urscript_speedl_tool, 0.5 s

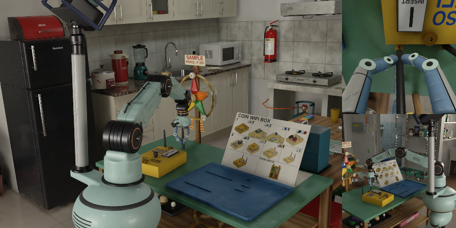R 37 690 1987, -2 100 -1, -39 0 92, 7, tips 0 -10 146, 11 6 146, -9 5 146. Base. Camera 804, -1 26 97, 100 5 0

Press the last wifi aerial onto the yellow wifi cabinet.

speedl(in_tool([-0.001, -0.001, 0.014, 0.01, 0.01, 0.00]), a=5)
rq_move(225)
set_thumb([0.000, 0.000, 0.000])
set_index([-0.001, 0.002, -0.003])
set_middle([0.000, 0.000, 0.000])
set_base([0.000, 0.000, 0.000])
